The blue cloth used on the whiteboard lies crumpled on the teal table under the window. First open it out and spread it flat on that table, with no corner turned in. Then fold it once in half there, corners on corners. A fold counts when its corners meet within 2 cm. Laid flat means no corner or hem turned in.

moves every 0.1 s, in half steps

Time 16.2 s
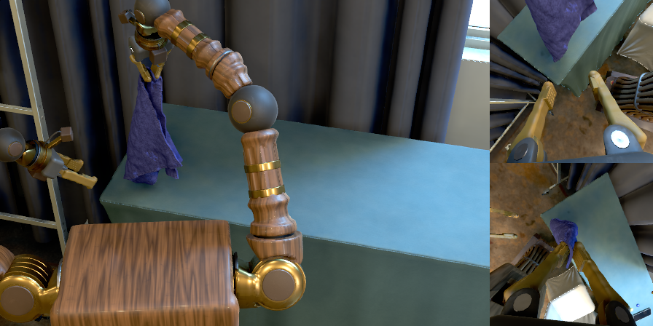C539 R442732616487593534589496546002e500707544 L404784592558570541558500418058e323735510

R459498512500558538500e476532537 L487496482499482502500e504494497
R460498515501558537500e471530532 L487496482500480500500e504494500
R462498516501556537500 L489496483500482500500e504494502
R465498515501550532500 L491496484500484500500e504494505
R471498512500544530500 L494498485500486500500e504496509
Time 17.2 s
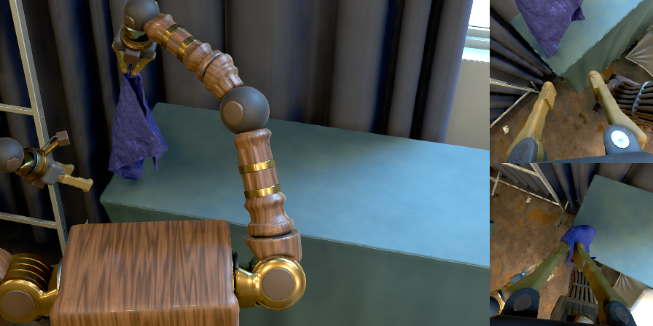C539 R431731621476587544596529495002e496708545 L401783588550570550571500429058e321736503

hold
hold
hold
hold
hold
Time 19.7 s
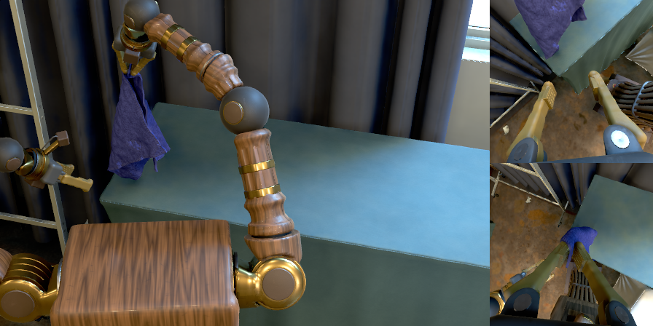C539 R431731622476587544596528495002e496708545 L401783588550570550571500429058e321736503

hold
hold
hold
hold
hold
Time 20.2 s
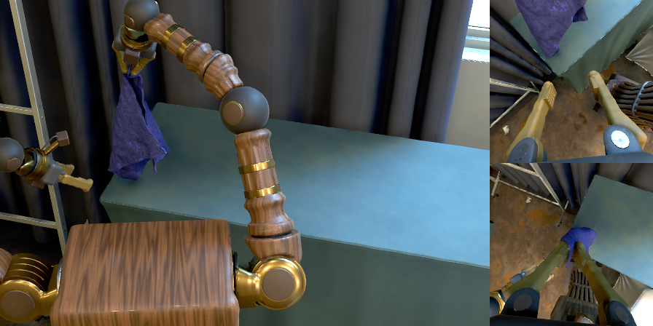C539 R431731622476587544596528495002e496708545 L401783588550570550571500429058e321736503

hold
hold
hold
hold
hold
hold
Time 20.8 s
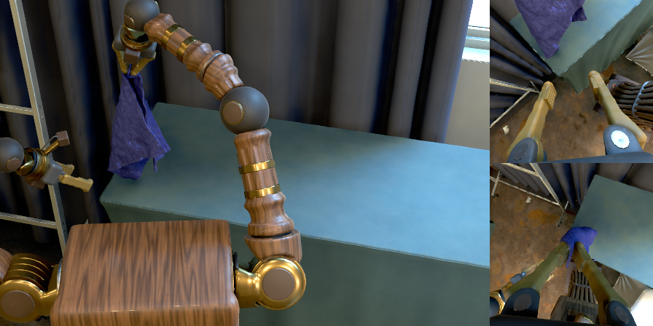C539 R431731622476587544596528495002e496708545 L401783588550570550571500429058e321736503

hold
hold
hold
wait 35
Le504502527
L500498496e495522534
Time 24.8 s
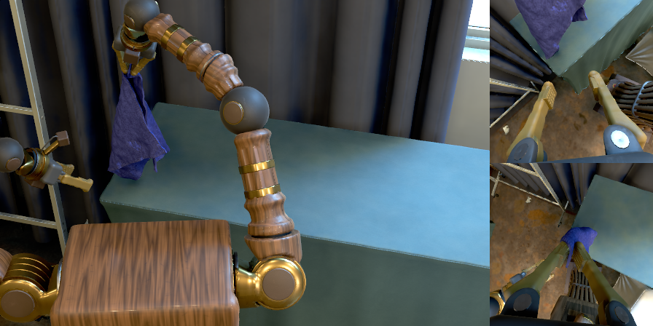C539 R431731622476587544596528495002e496708545 L401783588550570550570500429058e321736503

Le490540540
Le486550543
Le489548542
Le493546542
Le495540538
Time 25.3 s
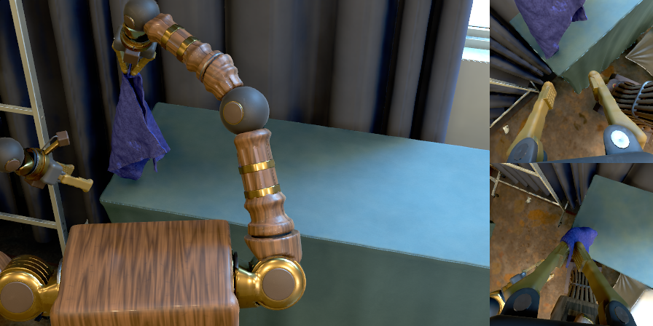C539 R431731622476587544596529495002e496708545 L401783588550570550571500429058e317747508

Le498538538
Le499534536
Le500532534
Le502532535
Le502534535
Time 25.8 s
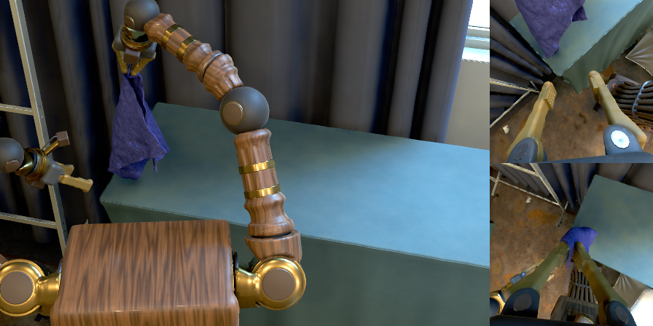C539 R431731622476587544596528495002e496709545 L401783588550570550571500429058e315756511

Le505532537
L504498497500496500486e506522535
L513496498500488500500e510508540
L528494499499476502500
L552492501497458501500
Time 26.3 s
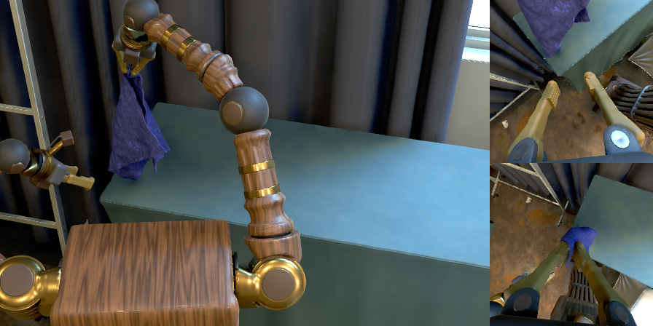C539 R431731622476587544596528495002e496709545 L403783588545571554576500436044e315760516

L573490503496442503500
L589486503497430501500
L598484503497422501500e639392650
L601484502498416499500e674392644
L604484502496416498500e697402627
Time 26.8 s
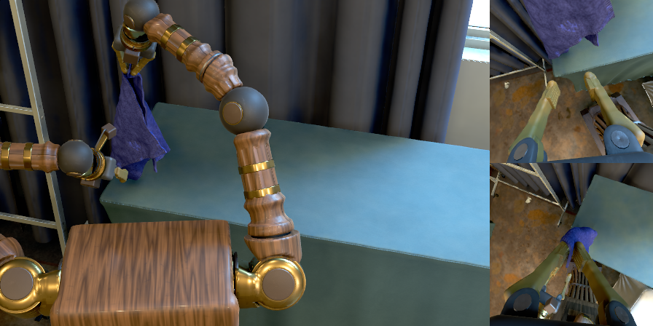C539 R431731622477587544596528495002e496709545 L422781590512574566598500482044e336739541

L603488503496416498500e707420601
L601492507495416497500e705444579
L596496511493416496500e698470559
L594498515491418495500e687482537
L593500516489418494500e677498525
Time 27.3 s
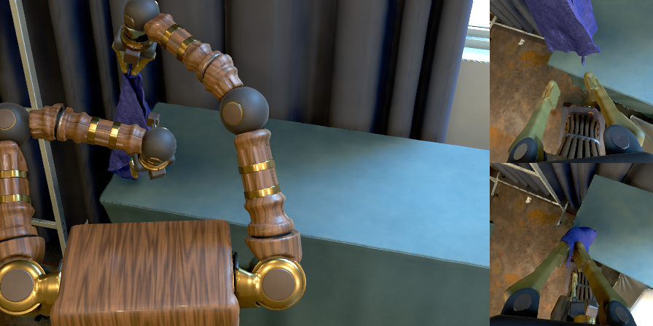C539 R431731622477587544596528495002e495709545 L440780593478577560593499536044e378725555

L592500518490420493500e667516520
L583500522492422493500e654536517
L568500530494426494500e636550514
L544502540496432495500
L522502544497444496500
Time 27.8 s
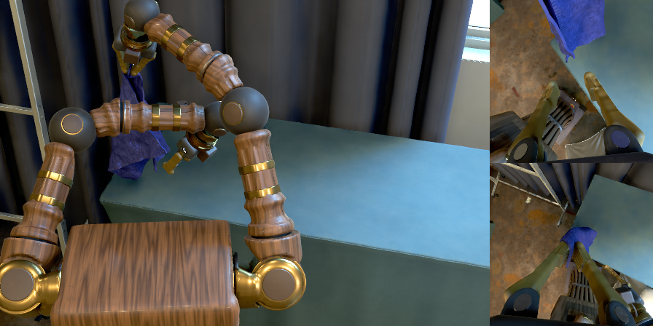C539 R431731622476587544596528495002e495709545 L456780600452581532556501583044e409728557

L504502539499458497500
L496502528501472498500
hold
L497500505
hold
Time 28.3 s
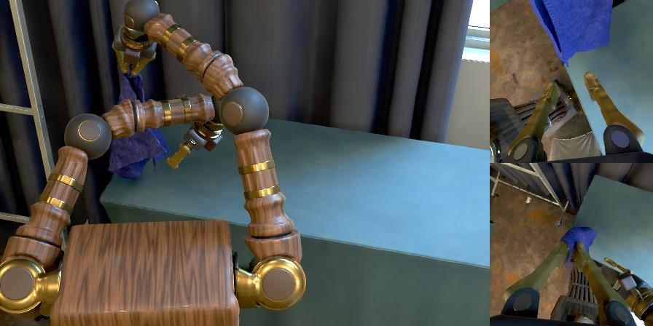C539 R431731622476587544596528495002e496709545 L456781605448582524542500591044e417733558

hold
hold
hold
L489500499
L477502501
L464502508e480500507
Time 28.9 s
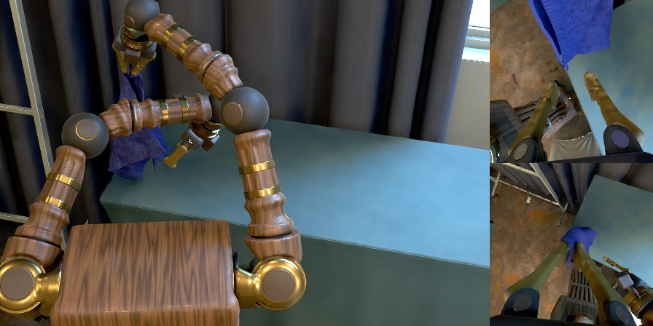C539 R431731622476587544596529495002e496709545 L454781606448582524542500591044e415732558

L457504513e478492504
L459502512e483492502
L467500511e487498502
L477500506
L486498504
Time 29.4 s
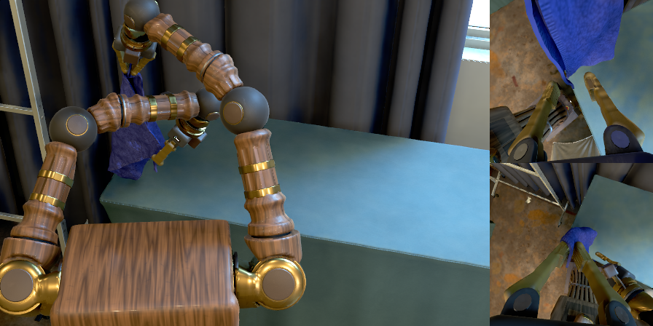C539 R431731622476587544596529495002e496709545 L447781609448582524542500591044e410728556

hold
hold
hold
L498500495500500500460
L497500496500500500460
L497500496500500500460
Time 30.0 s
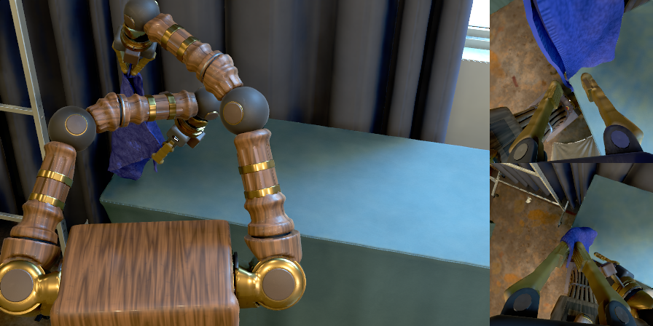C539 R431731622476587544596528495002e496709545 L446781609448582524542500591025e410727556

L497498496500500500466
hold
hold
hold
hold
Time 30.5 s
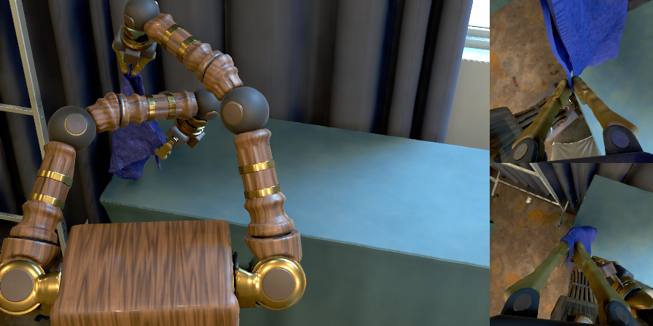C539 R431731622476587544596528495002e496709545 L446781609448582524542500591002e409727556

hold
hold
hold
hold
hold
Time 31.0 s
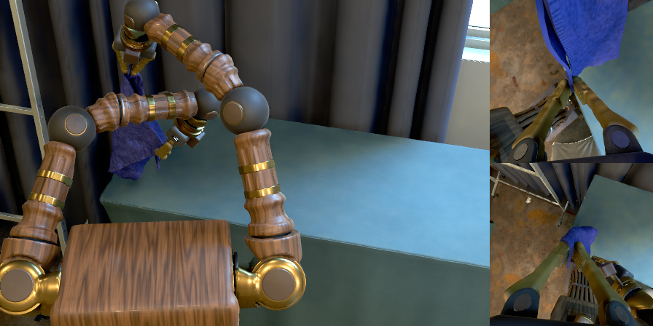C539 R431731622476587544596528495002e496709545 L446781609448582524542500591002e409727556

hold
hold
hold
hold
hold
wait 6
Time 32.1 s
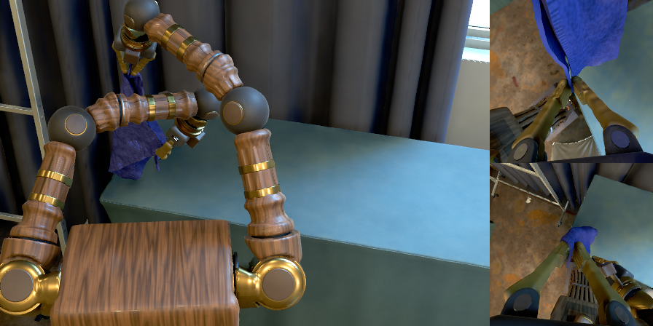C539 R431731622476587544596528495002e496709545 L446781609448582524542500591002e409727556

hold
hold
hold
hold
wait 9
R506500494500498500500 L496500495500506500500
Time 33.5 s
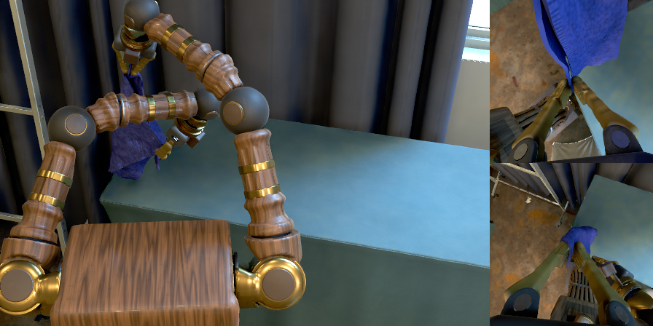C539 R431731622476587544596528495002e496709545 L446781609448582524542500591002e409727556

R508500493501494498500 L491498491500516500500
R515500492500488496500 L483498486500532500500
R523500492499482493500 L476496480500548500500
R530500491499476488500 L469496477500564500500e409484501
R534500491499472488500 L465496472500574500500e390488497
